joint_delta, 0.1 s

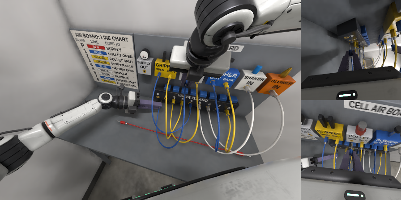R joints 129 45 -105 130 -91 95 -71, 424 -225 241, 46 -26 -85, -49 -87 0, 13. L joints 59 21 -79 77 132 -40 2, 478 -140 64, -6 -95 -31, -17 -30 94, 13. Torso joints 335. Base. Head -13 47. Camera 147 -19 484, 66 -16 -73, -23 -97 0

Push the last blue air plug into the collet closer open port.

R485504490509481490506487 L502489484507497524506487 B500500500
